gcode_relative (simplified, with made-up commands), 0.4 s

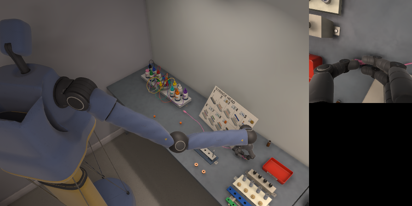R 313 -1120 22, -7 -11 -99, 52 85 -13, 4, tips 0 -14 159, 15 12 160, -15 12 160. Base. Camera -585 -845 1402, 67 24 -70, 23 -97 -10

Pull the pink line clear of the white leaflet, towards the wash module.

G91 G1 X0.6 Y0.9 Z-8.9 A0.0 B0.0 C0.0 S3.7
